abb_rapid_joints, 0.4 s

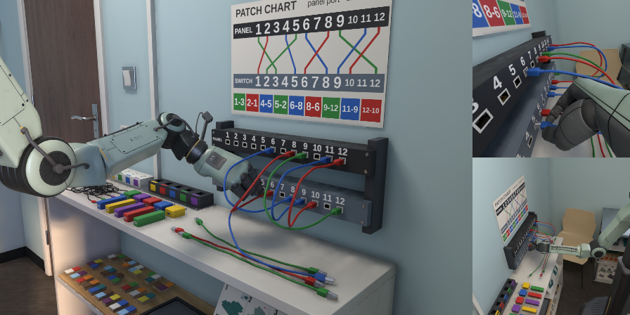R joints -87 23 77 -49 -77 127, 288 646 121, 25 65 -72, 92 -39 -3, 0, tips 19 42 148, 21 69 150, 8 54 76, -14 52 68. Torso joints 704. Base. Camera 698 -254 411, -45 87 -20, 89 45 0
MoveAbsJ [-86.5,22.6,76.8,-48.9,-76.9,127.4], vmax, fine, tool0;
g_MoveTo 0.0;
Set_thumb [18.7,42.3,148.2];
Set_index [21.5,68.9,150.3];
Set_middle [8.0,53.7,75.6];
Set_ring [-13.6,51.8,67.8];
Set_torso [704.3];
Set_base [0.0,0.0,0.0];

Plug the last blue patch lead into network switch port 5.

MoveAbsJ [-86.1,25.1,72.4,-49.1,-75.4,128.5], vmax, fine, tool0;
Set_thumb [26.0,80.8,130.1];
Set_index [29.0,31.5,130.8];
Set_middle [8.0,53.7,75.3];
Set_ring [-13.6,51.9,67.9];
